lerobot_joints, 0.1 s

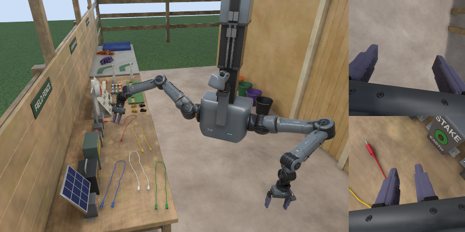R joints 54 130 -94 72 -30 52 -122, 91 -844 106, 55 -2 -83, 7 -100 7, 28. L joints -28 111 15 124 -60 4 -24, 395 402 23, 14 -6 -99, 37 -92 11, 94. Torso joints 327. Base. Camera 1463 249 1127, -80 -34 -50, -39 92 0
{"right_j1.pos": 54.2, "right_j2.pos": 129.6, "right_j3.pos": -93.6, "right_j4.pos": 71.6, "right_j5.pos": -29.9, "right_j6.pos": 52.0, "right_j7.pos": -122.5, "right_grip.pos": 30, "left_j1.pos": -28.4, "left_j2.pos": 110.7, "left_j3.pos": 15.4, "left_j4.pos": 123.5, "left_j5.pos": -59.7, "left_j6.pos": 4.1, "left_j7.pos": -24.1, "left_grip.pos": 100, "t1.pos": 326.8, "forward.pos": 0.0, "left.pos": 0.0, "turn_left.pos": 0.0}

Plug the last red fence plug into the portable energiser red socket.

{"right_j1.pos": 50.5, "right_j2.pos": 127.4, "right_j3.pos": -93.8, "right_j4.pos": 70.3, "right_j5.pos": -28.0, "right_j6.pos": 57.9, "right_j7.pos": -127.3, "right_grip.pos": 30, "left_j1.pos": -28.4, "left_j2.pos": 110.7, "left_j3.pos": 15.4, "left_j4.pos": 123.5, "left_j5.pos": -59.7, "left_j6.pos": 4.1, "left_j7.pos": -24.1, "left_grip.pos": 100, "t1.pos": 326.8, "forward.pos": 0.0, "left.pos": 0.0, "turn_left.pos": 0.0}
